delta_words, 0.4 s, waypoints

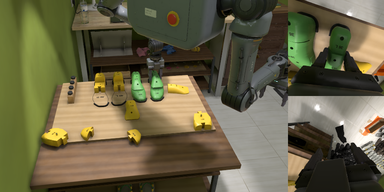R 602 730 1070, 0 100 0, 73 0 -68, 94. L 61 818 1434, 0 100 -1, 98 0 21, 52. Base. Camera 892, 0 55 83, 100 1 0

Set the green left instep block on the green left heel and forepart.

R right 0 L down 11 open 15 B500500500
